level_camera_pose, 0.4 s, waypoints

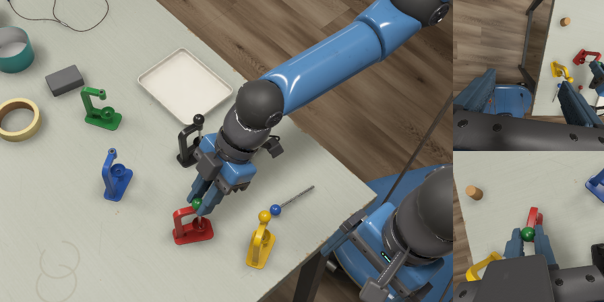R -51 966 493, -43 85 -31, -58 1 81, 20. L 167 781 290, -26 96 1, -64 -19 75, 94. Camera 1076, -1 85 53, 100 1 0
R487741373457585469442501581020 L542695322474596501436481575094

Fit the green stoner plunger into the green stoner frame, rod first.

R486715375457585470443500582000
